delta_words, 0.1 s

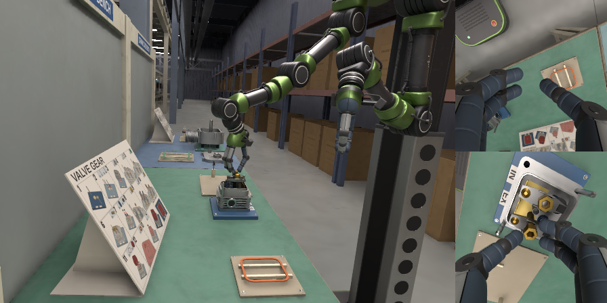R 48 281 1099, 0 100 -1, -80 -1 -61, 18, tips 0 -18 145, 12 18 147, -12 17 146. L 303 118 757, 0 100 0, -39 0 -92, 20, tips 0 19 145, 12 -18 146, -12 -18 147. Base. Camera 437, 1 19 98, 100 -6 0

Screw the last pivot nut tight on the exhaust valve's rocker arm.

R right 1 away 1 tipaway 1 ccw 36 open 1t500500501i500500500m500501500 L right 0 tipaway 0 close 1t500500500i500500500m500500500 B500500500
